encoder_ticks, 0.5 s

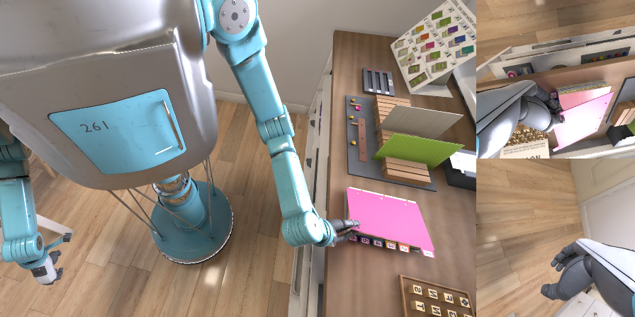R joints -23 18 7 80 2 -48 7, 145 -444 619, -51 -21 -84, 86 -24 -46, 40, tips 15 19 125, 21 74 125, 4 75 126. L joints 14 22 -18 84 -26 -88 -71, 413 475 849, 7 100 -7, -22 8 97, 0, tips 16 -41 124, 22 -51 125, 5 -52 125. Torso joints 381. Base. Camera 471 110 1464, -51 19 -84, 34 94 0
1791,2255,2127,2954,2067,1504,2125,40,15,19,125,21,74,125,4,75,126,2205,2298,1849,3009,1747,1042,1237,0,16,-41,124,22,-51,125,5,-52,125,381,0,0,2048

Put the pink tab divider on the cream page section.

1791,2255,2127,2953,2068,1504,2125,41,15,19,125,21,74,126,4,75,126,2184,2335,1879,2986,1775,1104,1247,0,20,-65,112,19,-35,117,5,-44,120,381,0,0,2048
